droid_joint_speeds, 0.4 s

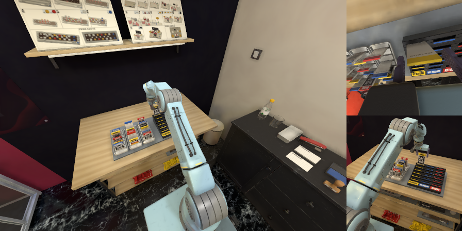R joints 7 56 8 56 -26 68 -19, 764 -46 172, 17 -1 -99, 0 -100 1, 72. Torso joints 583. Base. Camera 15 146 739, 67 -35 -65, -46 -89 0

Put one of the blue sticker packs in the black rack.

[-0.05, -0.17, -0.02, -0.01, -0.04, 0.21, -0.04, 0.00, 0.000, 0.000, 0.000, 0.000]
